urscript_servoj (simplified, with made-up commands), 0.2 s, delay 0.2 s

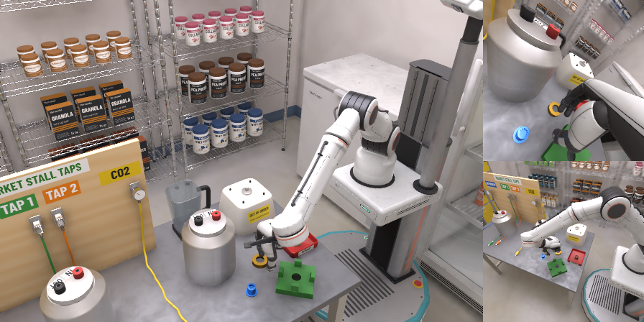R joints -25 45 79 -58 101 110, 621 130 93, -1 -1 -100, -30 -95 1, 41, tips 21 35 176, 34 98 178, 9 98 177, -14 57 93, -30 55 84. Torso joints 463. Base. Camera 1150 932 1120, -40 -73 -56, -88 48 0
servoj([-0.4282, 0.7916, 1.3810, -1.0154, 1.7628, 1.9286])
rq_move(178)
set_thumb([0.021, 0.035, 0.176])
set_index([0.034, 0.098, 0.178])
set_middle([0.009, 0.098, 0.177])
set_ring([-0.014, 0.057, 0.093])
set_little([-0.030, 0.055, 0.084])
set_torso([0.463])
set_base([0.000, 0.000, 0.0000])

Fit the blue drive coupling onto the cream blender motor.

servoj([-0.4133, 1.0678, 0.9262, -1.0905, 2.0184, 1.8115])
